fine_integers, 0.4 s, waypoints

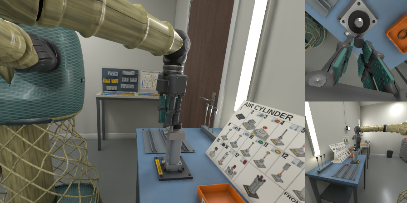R 598 -435 219, 0 0 -100, 46 -89 0, 20. Base. Camera 471 -862 376, 16 96 -22, 99 -15 6
59808,-43514,21925,-30509,-7451,76,1967,0,0,0

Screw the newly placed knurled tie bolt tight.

59727,-42150,21955,-31069,4864,-9,1168,1,0,1
